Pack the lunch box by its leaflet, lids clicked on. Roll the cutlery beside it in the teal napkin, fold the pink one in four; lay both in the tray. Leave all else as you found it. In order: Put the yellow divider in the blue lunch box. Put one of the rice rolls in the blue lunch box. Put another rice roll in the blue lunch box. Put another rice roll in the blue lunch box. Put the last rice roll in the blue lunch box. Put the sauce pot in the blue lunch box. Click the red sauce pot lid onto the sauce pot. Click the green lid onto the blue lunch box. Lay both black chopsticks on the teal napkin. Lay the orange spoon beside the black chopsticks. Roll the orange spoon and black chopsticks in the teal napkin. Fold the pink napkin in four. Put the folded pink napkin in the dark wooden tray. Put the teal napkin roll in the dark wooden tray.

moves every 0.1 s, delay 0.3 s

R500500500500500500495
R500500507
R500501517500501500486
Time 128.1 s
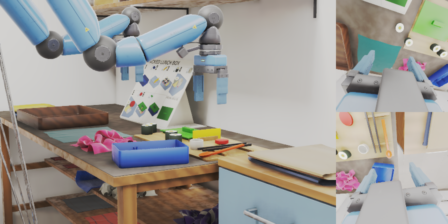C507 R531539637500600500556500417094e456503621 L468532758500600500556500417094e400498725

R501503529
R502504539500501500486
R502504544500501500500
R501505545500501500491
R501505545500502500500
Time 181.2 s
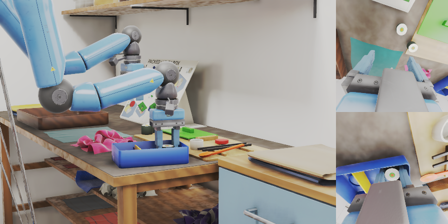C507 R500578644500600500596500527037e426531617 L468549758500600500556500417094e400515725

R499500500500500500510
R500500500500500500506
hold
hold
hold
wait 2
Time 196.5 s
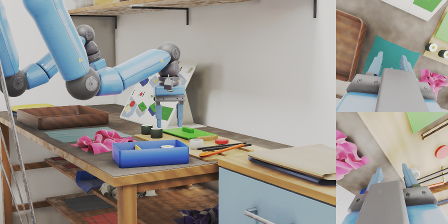C507 R502564685500600500599500517055e441524635 L438544771526593524564502423050e370530714

R487501544501496500500 L467487530504495495500
R486501544500496500500 L467486530504495495500
R487503542500497500497 L469487529504495495500
R491510530501498500500 L475490523503496496500
R495518516501499500496 L483493515502497498500
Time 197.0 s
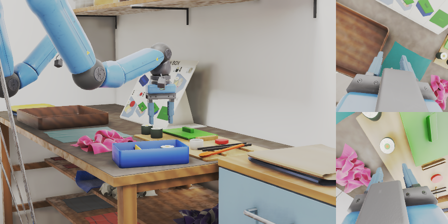C507 R494565710500600500597500524055e444518648 L420537787532588534571501430050e363531714

R499521506 L492495507502498499500
R501520501501500500497
R500517499
R500512499 L500500500
R500506500
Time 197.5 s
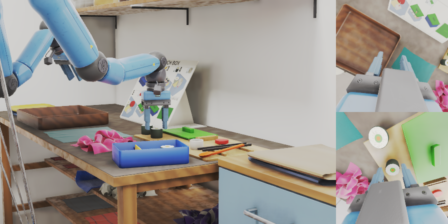C507 R491573722500600500596500527049e445513657 L410532797535585540575500434050e360531716

hold
hold
hold
R500499499500500500497
R500499500500500500496
hold
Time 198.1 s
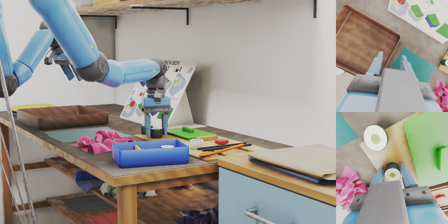C507 R491577722500600500596500527048e445513657 L411533797535585540575500434050e360531716

hold
R499500500500500500497
hold
R500500499500499500497
hold
hold
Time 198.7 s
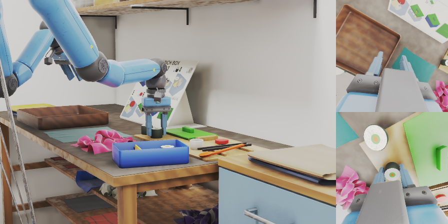C507 R491577722500600500596500527041e445513657 L411533797535585540575500434050e360531716

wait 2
R500500500500500500497
R500500500500500500496
R500500500500500500509
R500500500500500500497
R500500500500500500496
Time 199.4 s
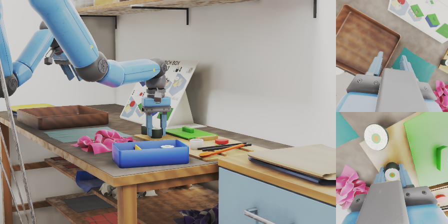C507 R491577722500600500596500528038e445513657 L411533797535585540575500434050e360531716

R500500500500500500509
hold
R500500500500500500497
hold
hold
R500499500500500500509
R500499500500500500509
R500500500500500500509
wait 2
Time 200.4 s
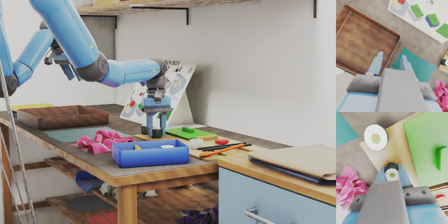C507 R491577722500600500596500528035e445513657 L411533797535585540575500434050e360531716

hold
R500497500
R500495500
R499493500
R499491500
R500487500
R500483499
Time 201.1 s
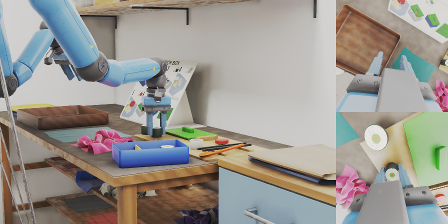C507 R491576722500600500596500528035e445513657 L411533797535585540575500434050e360531716

R500481499
R500482497
R500486487
R500491477
R501496471
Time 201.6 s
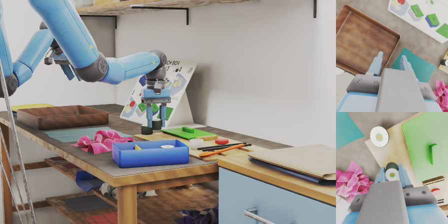C507 R491569722500600500596500528035e444513657 L411533797535585540575500434050e360531716

R501498470
R500500469500500499500
R500500469
R500500469
R500500469
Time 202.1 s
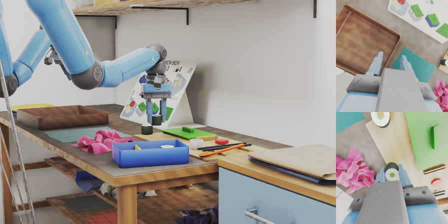C507 R491564710500600500596500528035e442519648 L411533796535585540575500434050e360531716

R501500469
R501500470
R500500470500500499500
R500500469
R500500469
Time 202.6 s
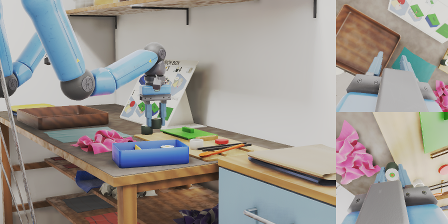C507 R491564693501600501596499528035e437525637 L411533797535585540575500434050e360531716

R500500469
R500500469
R501500469
R500500469499501499500
R500499469
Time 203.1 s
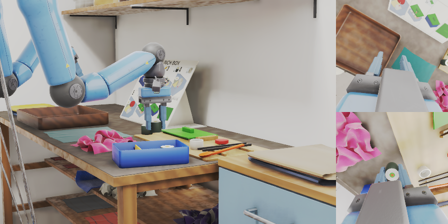C507 R491564675502600501596498528035e431529627 L411533797535585540575500434050e360531716

R500499470500500499500
R501500470
R501500469
R500500469
R500500469
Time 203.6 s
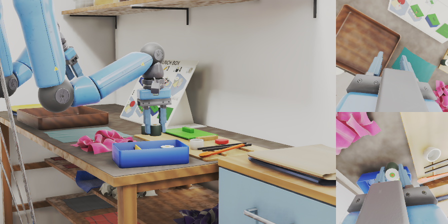C507 R491564658503600501596497527035e425531619 L411533797535585540575500434050e360531716

R500499470
R500499470500500499500
R501500470
R500503472
R500506476499500501500
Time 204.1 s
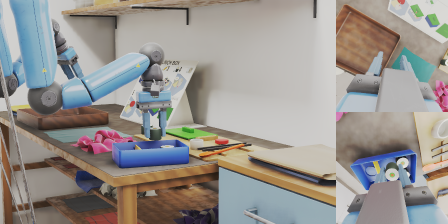C507 R492564641503600501596497527035e419532614 L411533797535585540575500434050e360531716

R500509485499500502500
R499512494499500502500
R499511499499500502500
R499507501
R500503501500500501500
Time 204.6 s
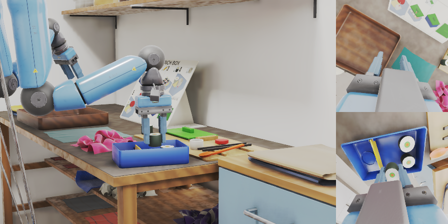C507 R492567628503600501596497527035e416532612 L411532796535585540575500434050e360531716

hold
hold
hold
R500502500
R500505500
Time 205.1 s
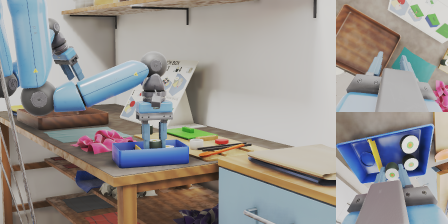C507 R491570628500600500596500527035e416532612 L411532796535585540575500434050e360531716

R500509500
R500511500
R500511500
R499510500
R500508500
R500505500
